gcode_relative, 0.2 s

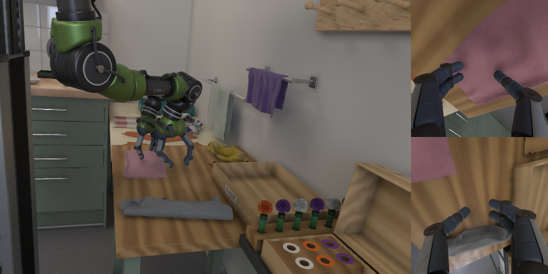R 376 32 87, 29 0 -96, 96 -6 29, 33, tips 0 -26 146, 12 25 147, -12 24 147. L 298 279 27, 8 15 -99, -66 -73 -16, 55, tips 0 35 145, 12 -37 146, -12 -37 146. Camera 199 -919 455, 25 93 -28, 97 -23 10

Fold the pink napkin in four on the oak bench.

T1 G91 G1 X-7.4 Y14.9 Z-6.2 A-0.4 B1.9 C0.3 S32.9
T2 G91 G1 X7.0 Y7.3 Z0.3 A-0.1 B-0.3 C-6.2 S49.3
T2 M100 (thumb) 0.0 -3.8 0.6
T2 M100 (index) 0.0 4.8 0.0
T2 M100 (middle) 0.0 5.2 0.0
